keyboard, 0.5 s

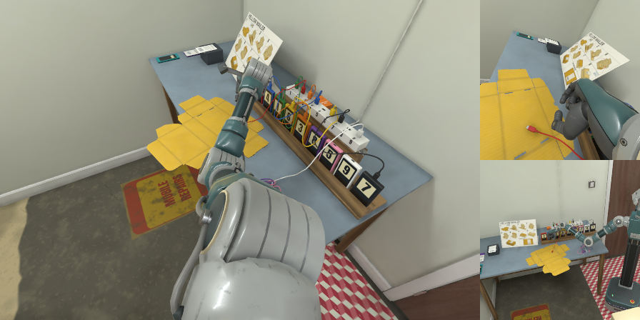R -12 493 759, -27 95 16, 3 -15 99, 7, tips 18 31 106, 18 63 108, 6 44 75, -10 40 66, -21 39 59. Base. Head -80 49. Camera 1440, 0 76 65, 100 0 0

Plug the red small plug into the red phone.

> d20 f37 s17 k8 e2 l3
